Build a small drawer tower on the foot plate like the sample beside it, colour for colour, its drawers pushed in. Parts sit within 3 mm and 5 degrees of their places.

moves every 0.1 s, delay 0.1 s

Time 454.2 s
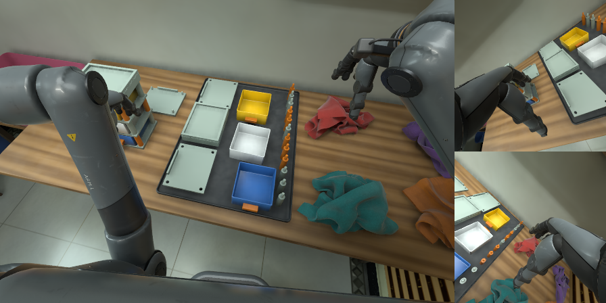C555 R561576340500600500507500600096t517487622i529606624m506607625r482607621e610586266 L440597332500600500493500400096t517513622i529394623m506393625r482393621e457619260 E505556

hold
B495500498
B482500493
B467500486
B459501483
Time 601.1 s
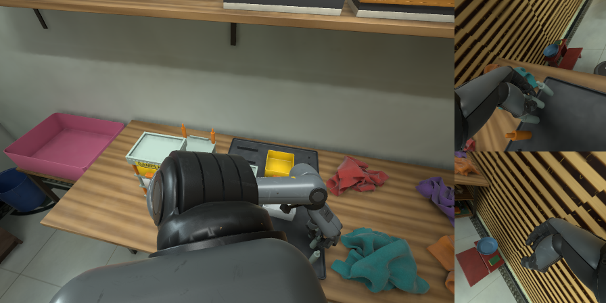C545 R605603106499600503597500524028t517524624i525569625m506568625r487541567e501586112 L569667322502600501428500569008t517465623i525440625m506441624r487459558e467608324 E580545

Lr500499499
Lt503478491
hold
hold
L499488501t503476491r500499499
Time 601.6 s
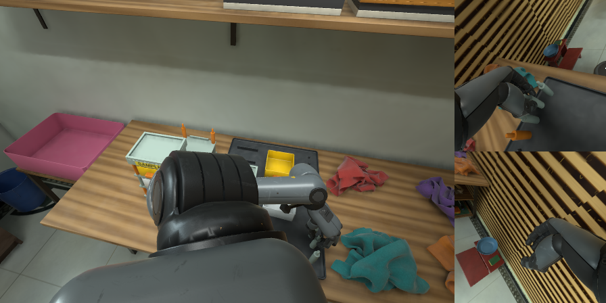C545 R605603106499600503597500524028t517524624i525569625m506568625r487541567e501586112 L569667322501600501428500569008t517465623i525440625m506441624r487458557e467608324 E580545

L497476503500501500500
L491470508
L484470514499502500500e487489504
L477475520499503500500
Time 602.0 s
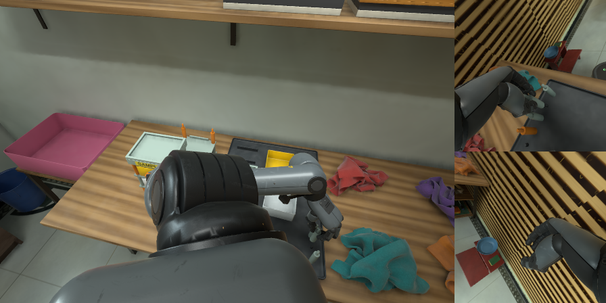C545 R605603106499600503597500524028t517524624i525569625m506568625r487541567e501586113 L565655326502600501429501570008t516465623i525440625m506441624r486457556e463604326 E580545

L471481526500503500500
L466488531500503500500t503478491m500511495
L462493535500503500500
L460496537500503500500
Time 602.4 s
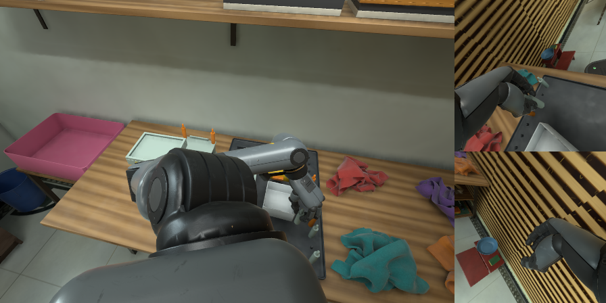C545 R605603106499600503597500524028t517524624i525569625m506568625r487541567e501586113 L551649339502600501432501574008t517465623i525440625m506441624r486457556e454598326 E580545

L459498537499503500500
L459500537499504500500
L459500538500504500500
L459500538500504500500
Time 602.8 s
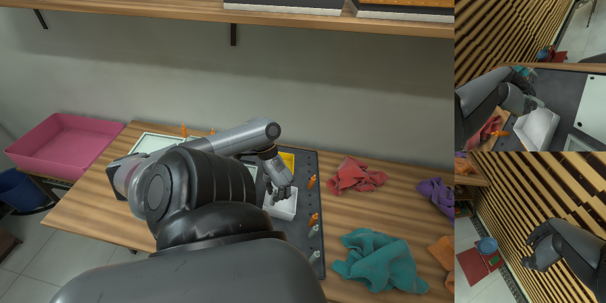C545 R605603106499600503597500524028t517524624i525569625m506568625r487541567e501586112 L533649355503600500436502577008t517465623i525440625m506441624r486457556e448592325 E580545

L459500537500504501500
L459500537500504501500
L459499538500503500500
L459499538500503500500
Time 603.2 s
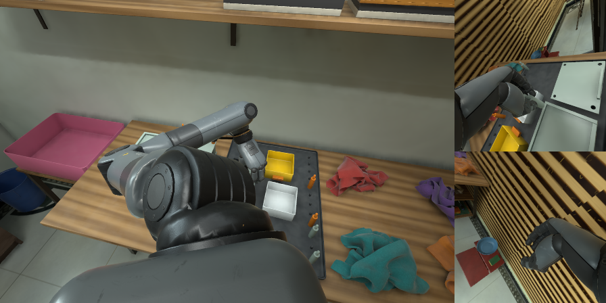C545 R605603106499600503597500524028t517524624i525569625m506568625r487541567e501586112 L514648372503600499441503581008t517465623i525440625m506441624r486457556e446589327 E580545

L459500537500504500500
L460500537500504501500
L460500537500503501500
L460499537501503501500
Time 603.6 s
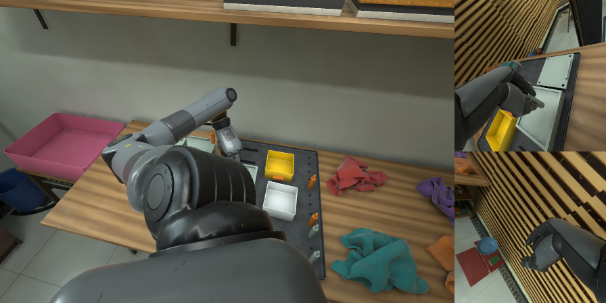C545 R605603106499600503597500524028t517524624i525569625m506568625r487541567e501586112 L496648388504600498445504584008t517465623i525440624m506441624r486457556e449585333 E580545

L460500536501503501500e514480524
L464500534500503501500e519478524
L469499530501502500500
L478499521501502500500
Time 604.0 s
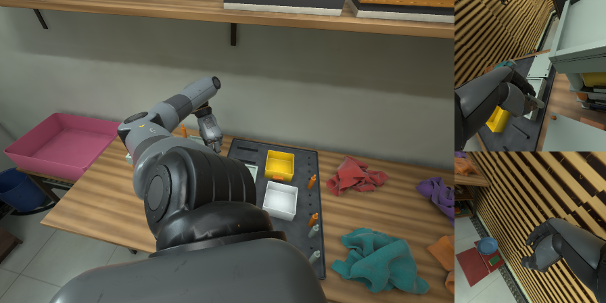C545 R605603106499600503597500524028t517524624i525569625m506568625r487541567e501586112 L481648402504600498449504586008t517465623i525440625m506441624r486457556e458578343 E580545

L486500512
L493500505
L498500501
L500500500500500501500
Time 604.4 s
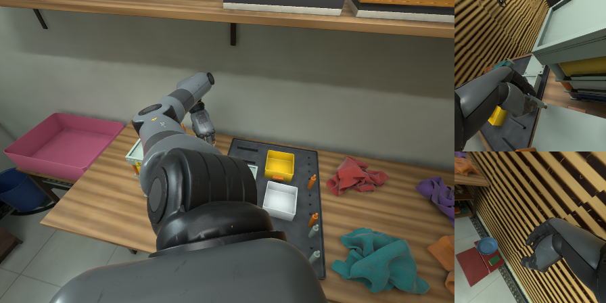C545 R605603106499600503597500524028t517524624i525569625m506568625r487541567e501586112 L477648406504600498450503586008t517465623i525440625m506441624r486457556e462577346 E580545

hold
hold
hold
hold
L500502500501500501500
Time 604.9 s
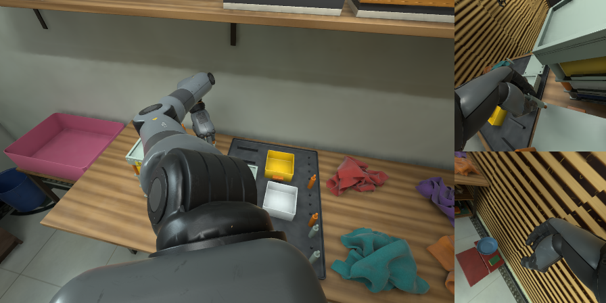C545 R605603106499600503597500524028t517524624i525569625m506568625r487541567e501586112 L477648406503600498450503586008t517465623i525440625m506441624r486457556e462577346 E580545

L500503500
L500504500
L501505501
L501505501
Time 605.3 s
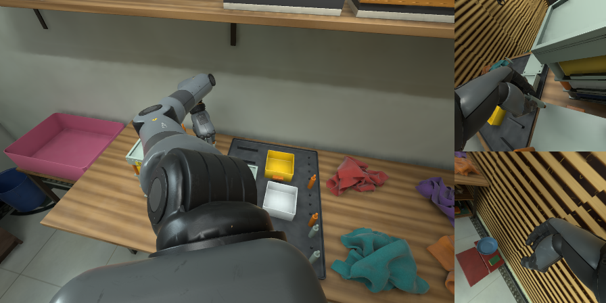C545 R605603106499600503597500524028t517524624i525569625m506568625r487541567e501586112 L477649406502600499450502586008t517465623i525440625m506441624r486457556e463578346 E580545

L500505500
L499505500
L499505500
L500505500
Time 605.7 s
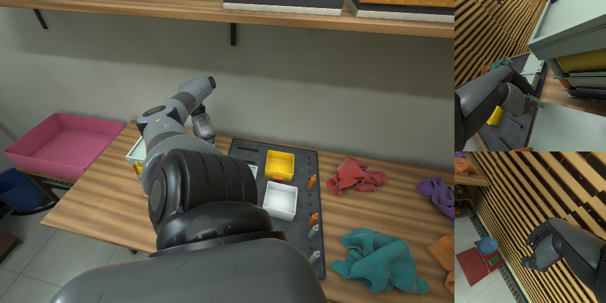C545 R605603106499600503597500524028t517524624i525569625m506568625r487541567e501586112 L477652406502600499450502586008t517465623i525440624m506441624r486457556e464578346 E580545

L501505500
L500503500
hold
hold
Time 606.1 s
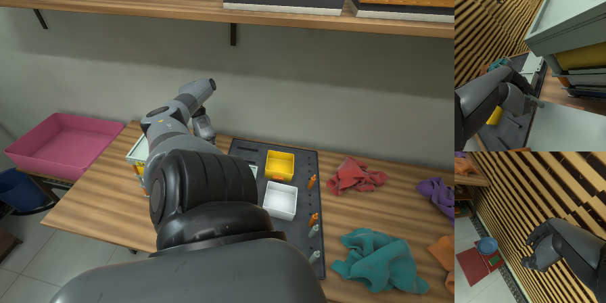C545 R605603106499600503597500524028t517524624i525569625m506568625r487541567e501586113 L477653406502600499450502586008t517465623i525440624m506441624r486457556e465579347 E580545

Lt502483494i499510496m500509496
L500500500t500494498i500504499m500503499
Lt500501500i500499500m500499500
L500499500t500501500i500499500
Lt500501500i500498500m500498500
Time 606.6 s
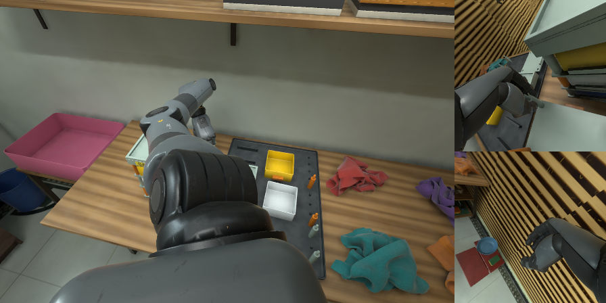C545 R605603106499600503597500524028t517524624i525569625m506568625r487541567e501586112 L477653406502600499450502586012t516467623i525438625m506439625r486457556e465579347 E580545

L500496500t500502500i500498500m500498500
L500487500t500506500i501494500m500494500r500501502
L500477500t501508500i501493500m500492500r500501505
L502470498500502501500t501506500i500495500m500494500r500501505e482481498
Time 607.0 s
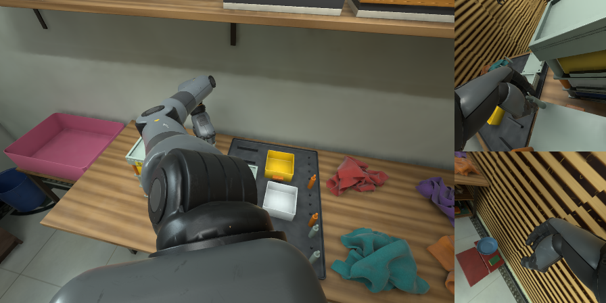C545 R605603106499600503597500524028t517524624i525569625m506568625r487541567e501586112 L477647406502600499450502586022t516472623i525433625m506434625r487458558e461577345 E580545

L506470495500504500500m500498500r500501505e482477499
L513479488500506500500r500501505
L522489482500507500500r500501505
L530499476500509500500
